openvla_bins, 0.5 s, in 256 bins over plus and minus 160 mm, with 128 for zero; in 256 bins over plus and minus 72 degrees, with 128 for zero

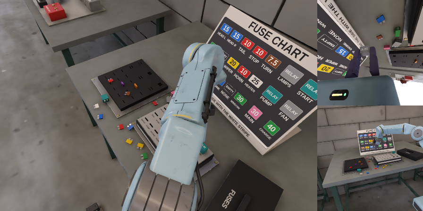R 131 -40 671, 12 34 93, -90 43 -4, 22. Base. Camera 585, 2 -63 -78

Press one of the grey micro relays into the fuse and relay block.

119 162 90 102 138 53 45 128 128 128
